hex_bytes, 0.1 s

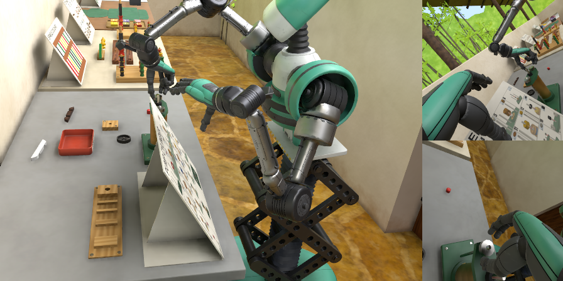R -151 516 1332, 1 100 -1, 48 1 88, 44, tips 15 17 124, 23 76 125, 6 76 125, -10 40 66, -22 39 59. L -20 419 982, -40 80 45, 53 60 -59, 96, tips 15 12 123, 21 -106 124, 4 -106 125, -13 -107 122, -28 -104 102. Base. Camera 1536, 3 46 89, 100 -7 0

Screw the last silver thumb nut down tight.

7E27E277B8017FF6C789B800800800800800800800800800800800800800800800800800800800800800000800800800800800800800800800800800800800800800800800800
